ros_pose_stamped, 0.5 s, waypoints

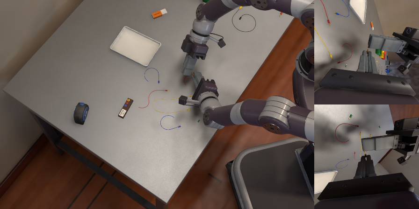R 441 -344 119, 42 50 -76, -13 86 49, 4. L 405 -326 96, -2 -91 -40, -42 -36 83, 4. Camera 726 368 1590, -9 -38 -92, -97 24 0
right_pose: {position: {x: 0.4406, y: -0.3437, z: 0.1194}, orientation: {x: -0.005, y: 0.938, z: 0.265, w: 0.224}}
right_gripper: {position: 0.0038}
left_pose: {position: {x: 0.4050, y: -0.3259, z: 0.0964}, orientation: {x: 0.817, y: -0.188, z: 0.111, w: 0.534}}
left_gripper: {position: 0.0035}

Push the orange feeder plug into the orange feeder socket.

right_pose: {position: {x: 0.4408, y: -0.3436, z: 0.1192}, orientation: {x: -0.004, y: 0.938, z: 0.262, w: 0.227}}
right_gripper: {position: 0.0000}
left_pose: {position: {x: 0.4108, y: -0.3274, z: 0.1004}, orientation: {x: 0.817, y: -0.188, z: 0.111, w: 0.534}}
left_gripper: {position: 0.0001}
